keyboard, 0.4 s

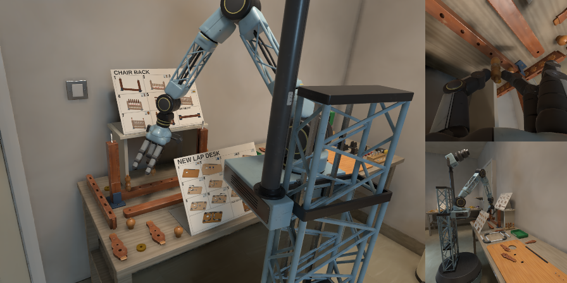R -235 551 1170, -25 97 1, -28 -6 -96, 19, tips 0 -23 175, 30 106 172, 0 19 177, -30 106 171. Base. Camera 1469, 2 35 93, 100 -6 0

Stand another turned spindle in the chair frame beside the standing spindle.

> a47 f35 s11 q2 x15
